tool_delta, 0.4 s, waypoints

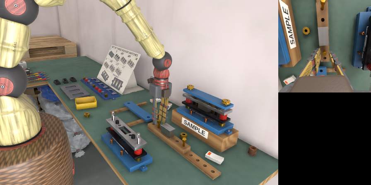R 102 491 865, 1 100 0, -84 0 -55, 33. Base. Camera 570, 1 38 92, 100 -2 0

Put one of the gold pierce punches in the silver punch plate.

R500500500500500500467 B500501500
